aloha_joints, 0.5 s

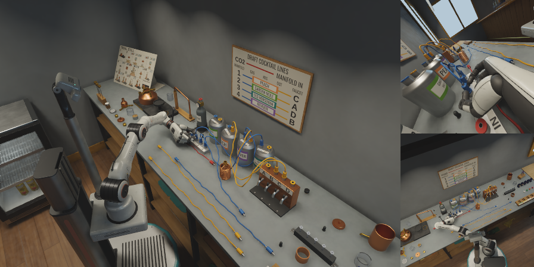R joints -64 64 54 -109 130 152, 580 464 860, 90 -20 -39, -20 -98 4, 12, tips 26 45 153, 25 93 156, 9 62 93, -14 59 82, -31 58 74. Torso joints 390. Base. Camera 358 -1015 2029, 13 78 -61, 98 -21 -6
[-1.126, 1.117, 0.945, -1.910, 2.275, 2.652, 0.09, 0.026, 0.045, 0.153, 0.025, 0.093, 0.156, 0.009, 0.062, 0.093, -0.014, 0.059, 0.082, -0.031, 0.058, 0.074, 0.390, 0.000, 0.000, 0.000]

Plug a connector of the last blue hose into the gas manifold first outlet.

[-1.186, 0.977, 1.083, -1.832, 2.332, 2.660, 0.13, 0.024, 0.039, 0.154, 0.024, 0.094, 0.156, 0.009, 0.062, 0.104, -0.014, 0.058, 0.092, -0.030, 0.056, 0.083, 0.390, 0.000, 0.000, 0.000]
